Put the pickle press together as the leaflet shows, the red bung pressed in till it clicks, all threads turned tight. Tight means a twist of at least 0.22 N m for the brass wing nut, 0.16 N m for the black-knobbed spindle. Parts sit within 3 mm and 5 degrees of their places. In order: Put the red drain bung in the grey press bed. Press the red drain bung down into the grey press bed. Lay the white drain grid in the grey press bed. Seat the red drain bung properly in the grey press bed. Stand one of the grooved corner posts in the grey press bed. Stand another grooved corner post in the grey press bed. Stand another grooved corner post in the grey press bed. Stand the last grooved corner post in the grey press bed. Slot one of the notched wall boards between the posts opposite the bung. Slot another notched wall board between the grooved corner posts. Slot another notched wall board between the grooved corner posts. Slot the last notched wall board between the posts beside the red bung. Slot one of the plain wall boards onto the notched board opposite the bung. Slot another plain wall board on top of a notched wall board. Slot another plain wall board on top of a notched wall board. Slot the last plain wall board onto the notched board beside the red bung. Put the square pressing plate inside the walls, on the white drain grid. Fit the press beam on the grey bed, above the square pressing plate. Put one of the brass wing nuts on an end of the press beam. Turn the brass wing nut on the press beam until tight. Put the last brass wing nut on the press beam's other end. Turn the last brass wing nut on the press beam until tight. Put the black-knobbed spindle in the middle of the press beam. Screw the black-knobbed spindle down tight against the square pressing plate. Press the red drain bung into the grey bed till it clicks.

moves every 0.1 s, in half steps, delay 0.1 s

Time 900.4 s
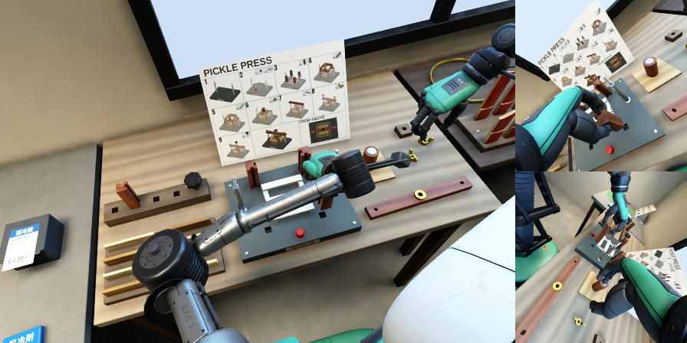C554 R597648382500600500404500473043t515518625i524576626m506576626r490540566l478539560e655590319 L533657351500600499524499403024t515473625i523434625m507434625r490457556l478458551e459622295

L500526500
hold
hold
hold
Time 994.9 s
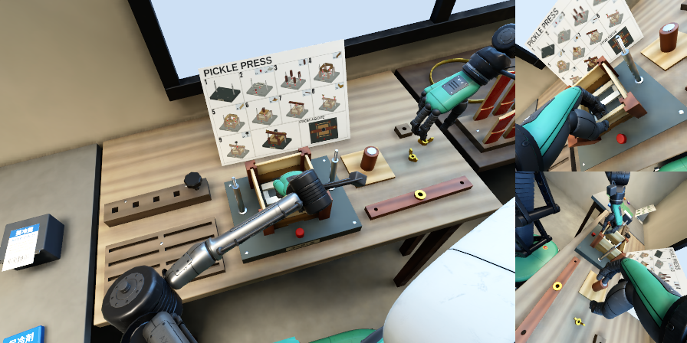C554 R598648382500600500404500473043t515518625i524576626m506576626r490540566l478539560e655590319 L516669348500600493523493403004t515464624i524445625m507445625r490458556l478459551e448627282

R444516520500532500500 L500498500t500501500i500499500m500499500
R427528526500542500500 L500494500t500501499i500498499m500498499
R411546534500552500500e471500522 L500478500t500502499i500498499m500498499
R404562535500556500500e461498529 L497460499500502500500t500503500i500497500m500497500
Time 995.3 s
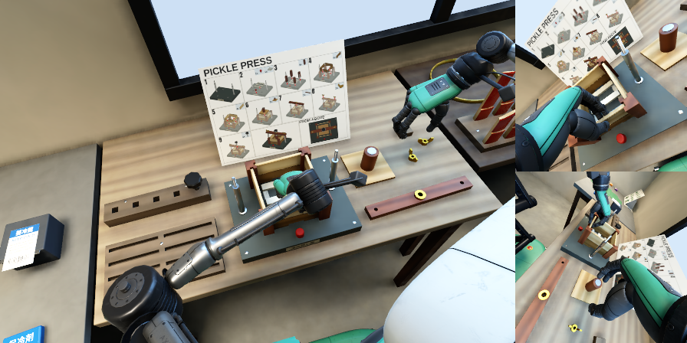C554 R587652386500600499400500493053t515512625i524581626m506581626r490540566l478539560e653591322 L516668348500600493523493403007t515466624i524444625m507444626r490458556l478459551e448627282

R419572529503546501500e460506530 L475438497502512499500t500505500i500494500m500493500r500500503l500501502
R446578519503532501500e467514523 L447426495502526499500t500503501i500494500r500501504l501502505
R473566510503518501500 L409434490502544499500r500502507
R489550502 L380454485502560499500
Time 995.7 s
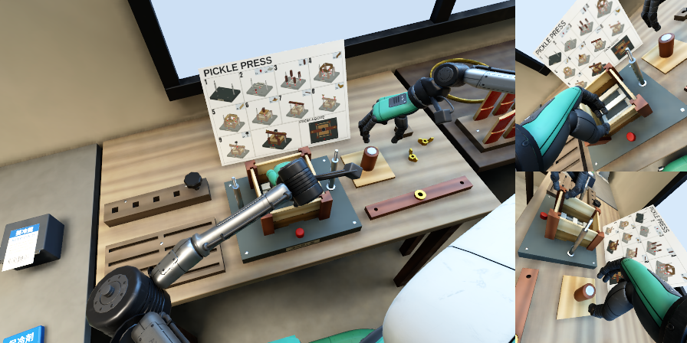C554 R572666392500600499403500525054t515512625i524581626m506581626r490540566l478539560e645592327 L511657348500600494515494401017t515470624i524438625m507437625r490458559l478460554e443621279

R497524499 L360466483502568499500r500501504l500500502
L356468483502570499500
L357472485503570498500r500500502l500500502
R503500501 L355476486502570496500l500500502
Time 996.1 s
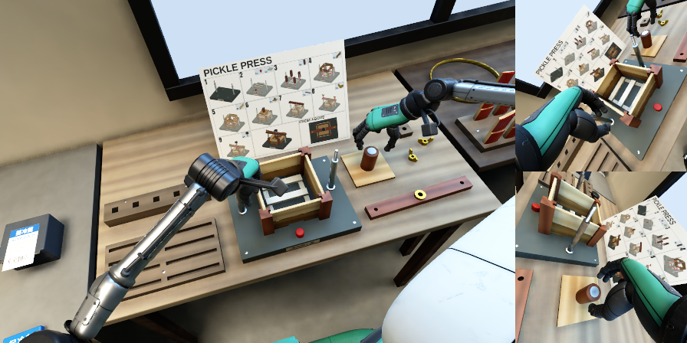C554 R570672393500600500404500528054t515512625i524581626m506581626r490540566l478539560e643595328 L485649344498600495470494405019t515470625i524436625m507436625r491460564l479461557e429611255

L355484486502572496500
L355490486502574496500
L357498485501572497500
L362504486501570497500
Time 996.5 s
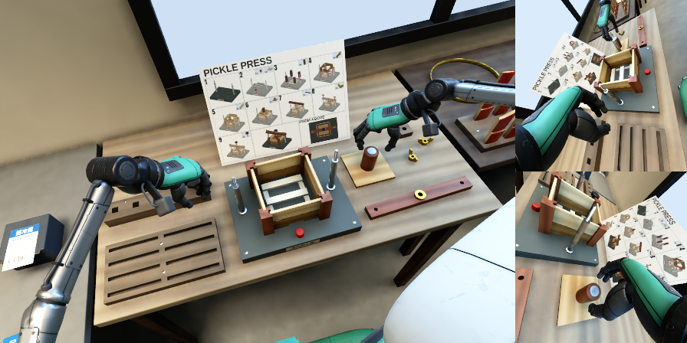C554 R571672393500600500404500528054t515512625i524581626m506581626r490540566l478539560e643595328 L455645342499600499427498431019t515470625i524436625m507436625r491460566l478461559e427606245

L379508487501562497500e513508563
R500500500 L402510490500552500500
L432510493498538501500
L458508493498526501500
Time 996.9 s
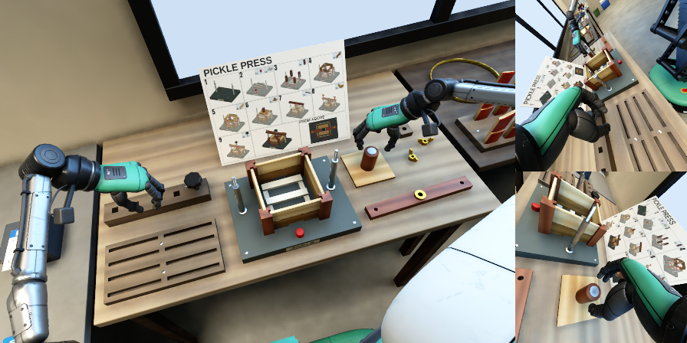C554 R570672393500600500404500528054t515512625i524581626m506581626r490540566l478539560e643595328 L429646339501600501405502468019t515470625i524436625m507436625r491460566l478461559e429608256

L481504495498514501500
hold
hold
hold
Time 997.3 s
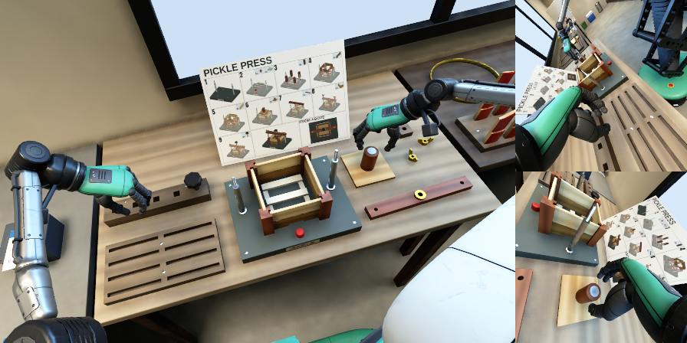C554 R570672393500600500404500528054t515512625i524581626m506581626r490540566l478539560e643595328 L423647339502600500402502479019t515470625i524436625m507436625r491460566l478461559e431608262

R500518500
R500534500
R500540500
R500530500
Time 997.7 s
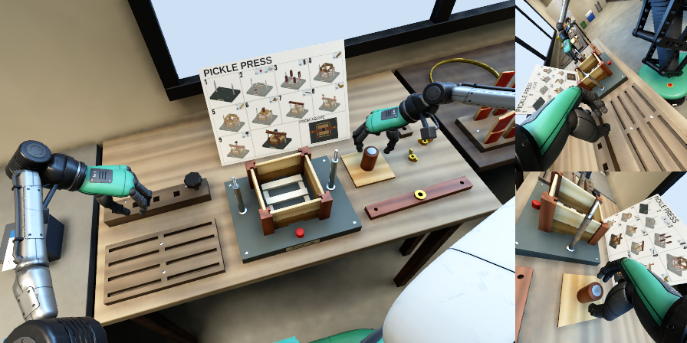C554 R570676393500600500404500528054t515512625i524581626m506581626r490540566l478539560e643596329 L423647339501600500402501479019t515470625i524436625m507436625r491460566l478461559e431608262

R502518499
R502506499500502500500
hold
hold
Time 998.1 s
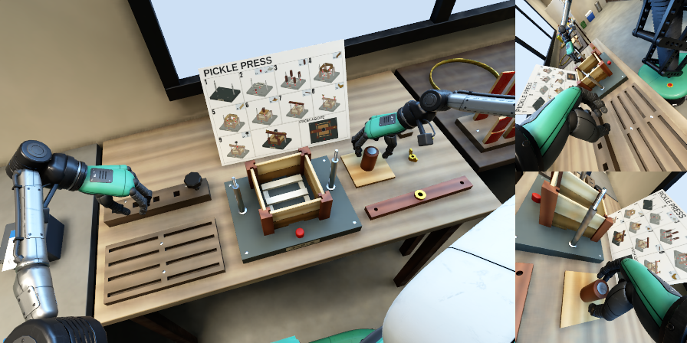C554 R571680393500600500404500528054t515512625i524581626m506581626r490540566l478539560e642599329 L423647339501600500402501479019t515470625i524436625m507436625r491460566l478461559e431608262

Rt500504500i500497500m500496500
Rt500507500i500495500m500494500
Ri500494500m500494500
Rt500505500i500494500m500494500
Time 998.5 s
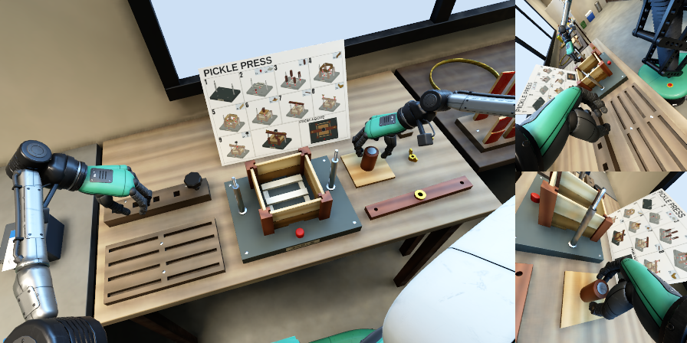C554 R571680393500600500404500529045t515517625i524577626m506576626r490540566l478539560e642599329 L423647339501600500402501479019t515470625i524436625m507436625r491460566l478461559e431608262

Rt500505500i500494500m500494500
Ri500493500m500499500
Rt500505499i500493499m500501499
Rt500503499i500497499m500497499
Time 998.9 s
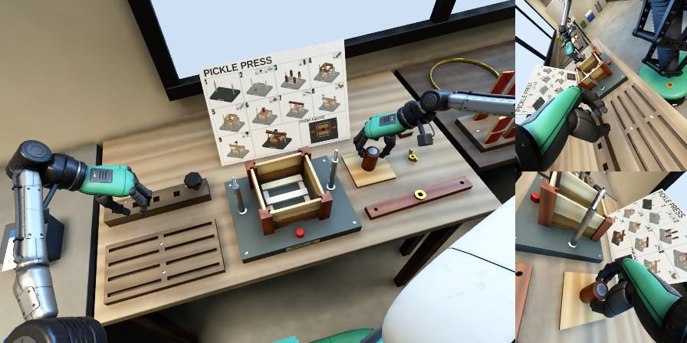C554 R570680393500600500404500529036t515521625i524571626m506572626r490540566l478539560e642599329 L423647339501600500402501479019t515470625i524436625m507436625r491460566l478461559e431608262

Rt501509498i499496498m500494498r500501498l500501498
Ri499496499m500494499r500500497l501500497
R500496500t501510498i499495499r500500497l501501497
R500480500t501511498m500495499r500500497l501501497
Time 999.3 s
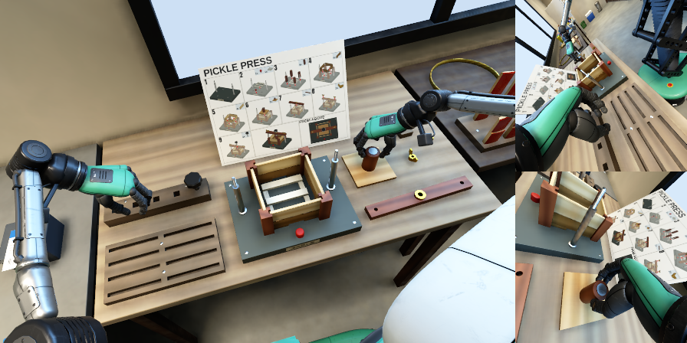C554 R571680393500600500404500529034t515522624i524570625m506571625r490540564l479539558e642599329 L423647339501600500402501479019t515470625i524436625m507436625r491460566l478461559e431608262

R500458500i499494499r500500497
R498428501r500500497l500500498e509462495
R496402500t501512498m500494498r500500497l500500498e511450491
R493382500t501513497i499493498m500493498l500500498e512448488
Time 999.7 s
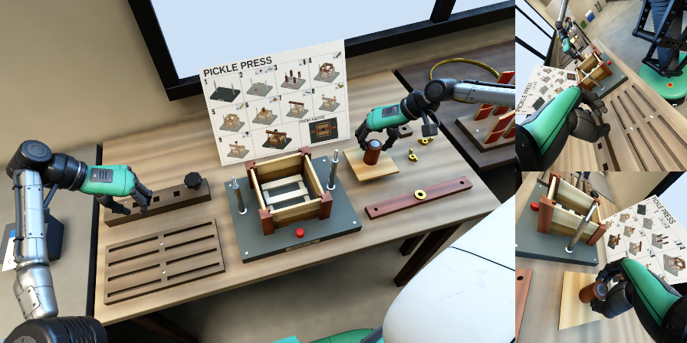C554 R570670393500600500404500529034t515522624i524570625m506571625r490540560l479540554e643595328 L423647339501600500402501479019t515470625i524436625m507436625r491460566l478461559e431608262

R489374502t501515497i499492498r500501497l500501498e505452492
R482370504l500501498e493454497
R471374506e484456501 L500500500
R450382510r499501499l500501499e462456511
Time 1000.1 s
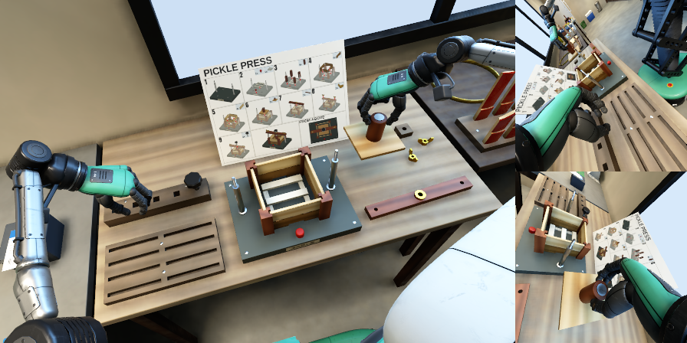C554 R567644394500600500404500529033t515522624i524570625m506570625r490541557l478541552e644585327 L424648339501600500402501479019t515470625i524436625m507436625r491460566l478461559e431608262

R428396509e442454520
R401428500e428462523
R383456485500498500500i499493499r500502499e425470520
R379486460e437480516
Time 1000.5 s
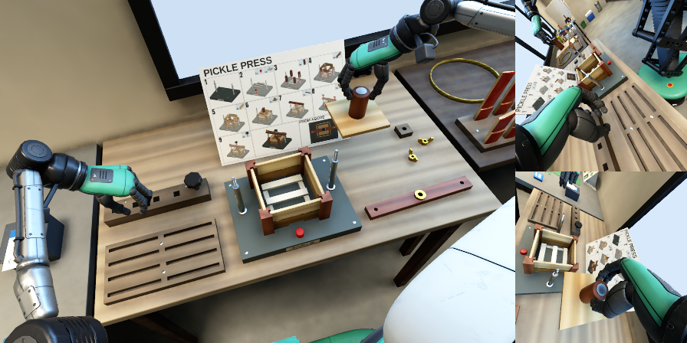C554 R551626395500600499404500528033t515522624i524570625m506570625r490542556l478542551e634576330 L423647339501600500402501479019t515470625i524436625m507436625r491460566l478461559e431608262

R384506438e447480509
R393518422e455478504
R401528415e456478501
R405536415e449478501
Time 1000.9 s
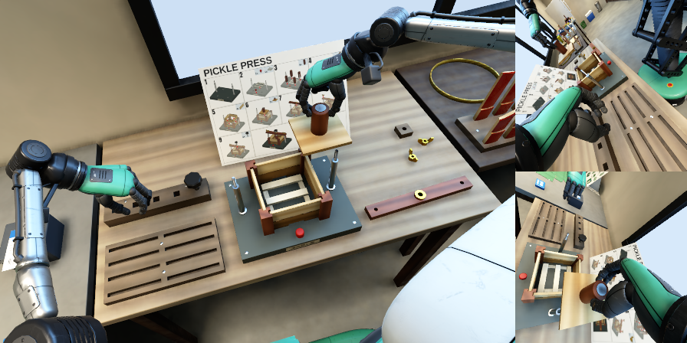C554 R527627382500600499404500528033t515522624i524570626m506570625r490543556l478542551e622571332 L423647339501600500402501479019t515470625i524436625m507436625r491460566l478461559e431608262

R413544420e446482500
R433556438e454494502
R456570459e459508506
R478562480e475512506
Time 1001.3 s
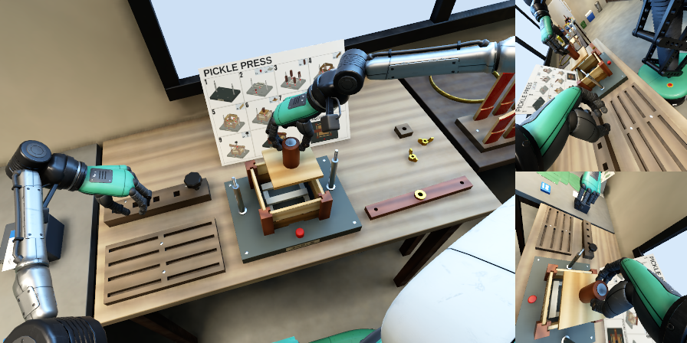C554 R511638367500600499404500528033t515522624i524570626m506570625r490543556l478542551e611568332 L423648339501600500402501479019t515470625i524436625m507436625r491460566l478461559e431608262

R494544494e491514505
R502520499e498508504
R502508499e498502501
Re500500500
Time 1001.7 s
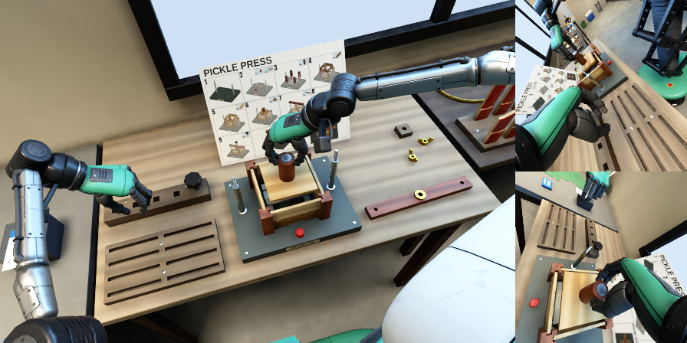C554 R509646365500600499404500528033t515522624i524570626m506570625r490543556l478542551e607571333 L423647339501600500402501479019t515470625i524436625m507436625r491460566l478461559e431608262

hold
hold
hold
hold
hold
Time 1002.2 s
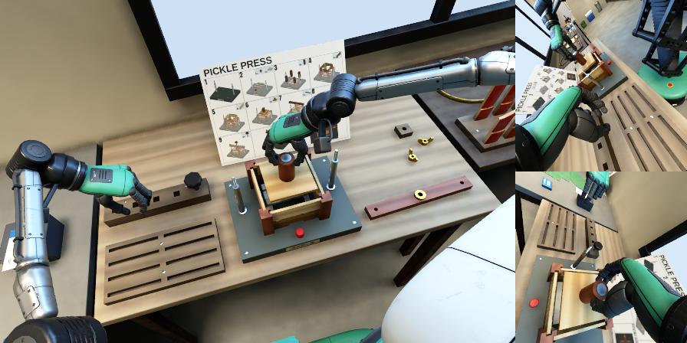C554 R509646366500600499404500528033t515522624i524570626m506570625r490543556l478542551e607571333 L423647339501600500402501479019t515470625i524436625m507436625r491460566l478461559e431608262

R502496499
hold
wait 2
R498500501501498502500
R496502500
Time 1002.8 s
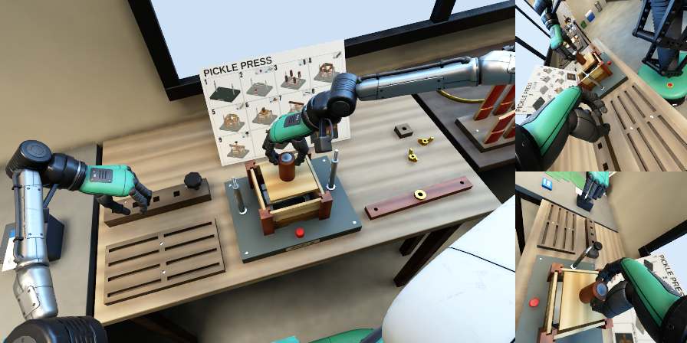C554 R509646365500600499404500528033t515522624i524570626m506570625r490543556l478542551e608570333 L423647339501600500402501479019t515470625i524436625m507436625r491460566l478461559e431608262

R497508502501498502500
R500514500
R500518500
R500518500
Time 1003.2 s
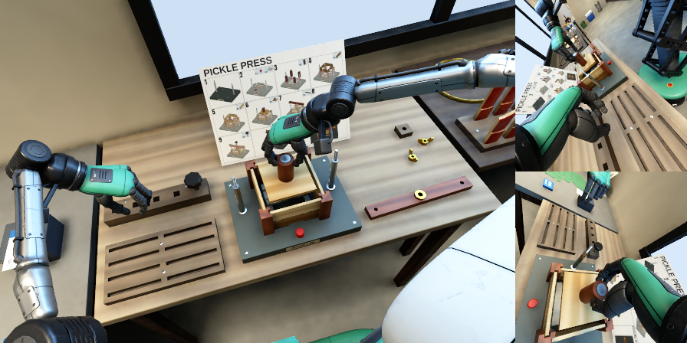C554 R509648366499600500403499526033t515522624i524570626m506570625r490543556l478542551e607572334 L423647339501600500402501479019t515470625i524436625m507436625r491460566l478461559e431608262

R499510498
Rt501514497m500492497
R502498499
hold
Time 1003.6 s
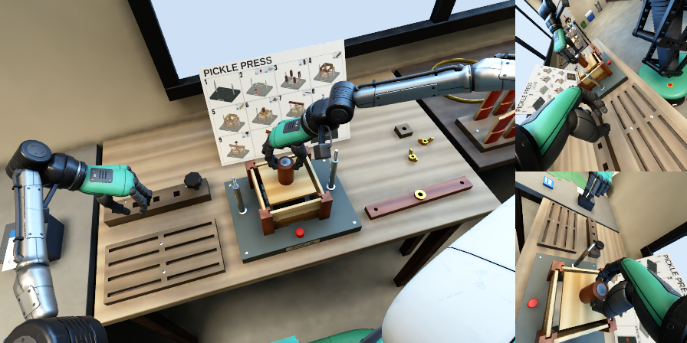C554 R509650366498600500404499526033t515522624i524570626m506570625r490543556l478542551e607573334 L423647339501600500402501479019t515470625i524436625m507436625r491460566l478461559e431608262

hold
hold
R500518500e493500500
R499538498
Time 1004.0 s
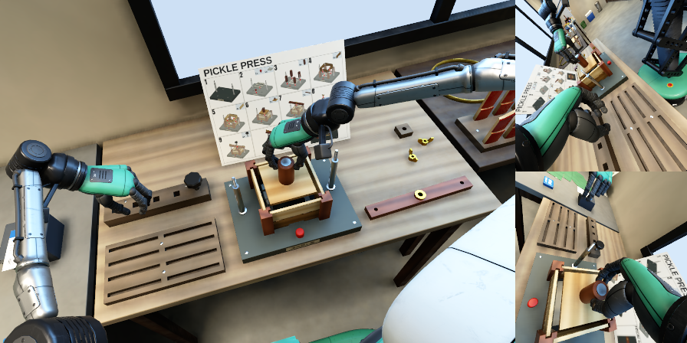C554 R509651366498600500404498526033t515522624i524570626m506570625r490543556l478542551e607573334 L423647339501600500402501479019t515470625i524436625m507436625r491460566l478461559e431608262

R499552498
R500554500
R502554499
R500546500
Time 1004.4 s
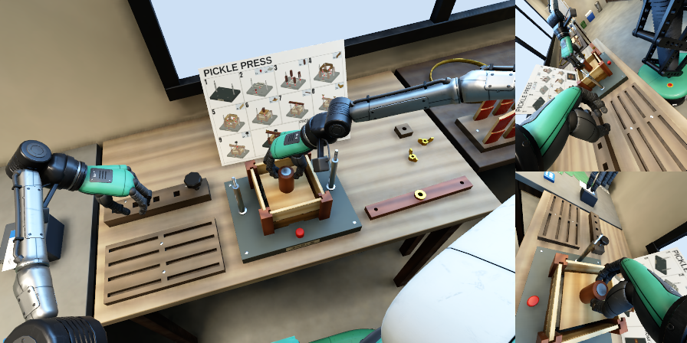C554 R509662366499600500404499526033t515522624i524570626m506570625r490543556l478542551e605577335 L423647339501600500402501479019t515470625i524436625m507436625r491460566l478461559e431608262

R499532498
R500520500
R500508500
hold
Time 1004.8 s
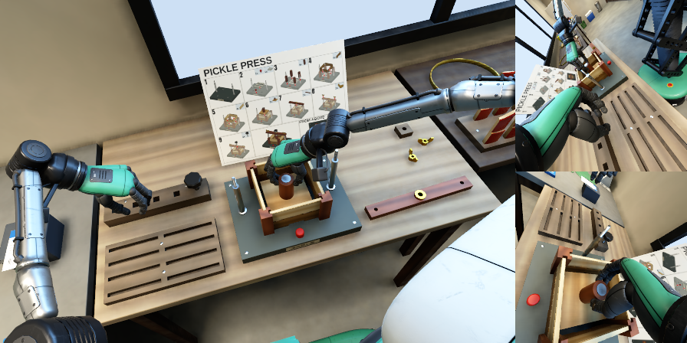C554 R509668366499600500404499526033t515522624i524570626m506570625r490543556l478542551e603581336 L423647339501600500402501479019t515470625i524436625m507436625r491460566l478461559e431608262

R502500499
hold
hold
hold
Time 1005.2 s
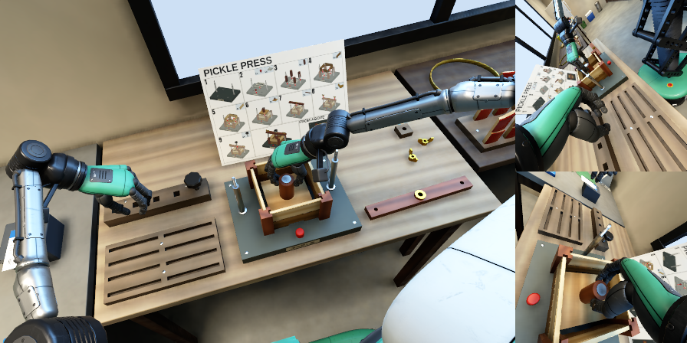C554 R509668366499600500404499526033t515522624i524570626m506570625r490543556l478542551e603581336 L423647339501600500402501479019t515470625i524436625m507436625r491460566l478461559e431608262

Rt500507499i500496499m500496499
R500496500t501500500i500499500m500499500
R500494500t500499500i500501500m500501500
R500490500t500499500i500502500m500502500
R502478499t500499500i500503500m500503500e498484497
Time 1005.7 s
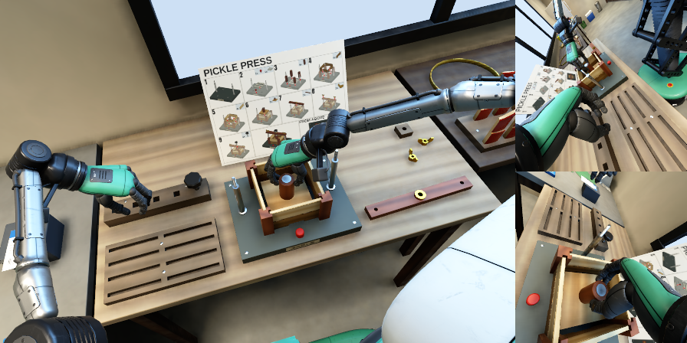C554 R509668366499600500404499526036t516520625i524571626m506571625r490543556l478542551e603581336 L423647339501600500402501479019t515470625i524436625m507436625r491460566l478461559e431608262

R502460499t500498500i500503500m500503500
R513434502500498500500t500493500i500509500m500508500r500498504l501498502
R529412505500494500500m500508500l500499503
R567412513500488500500r500498507l500498505e581482490
